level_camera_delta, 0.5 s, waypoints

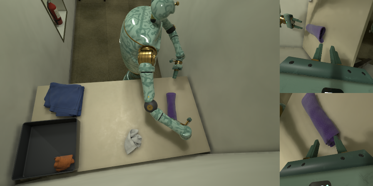R 394 1088 266, 0 82 57, 89 26 -38, 48. L 439 1104 692, -20 52 -83, -7 84 54, 25. Base. Camera 1186, 9 90 42, 100 -10 0

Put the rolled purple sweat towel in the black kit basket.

R511493519477561545500 L500500500500500500500 B500500500
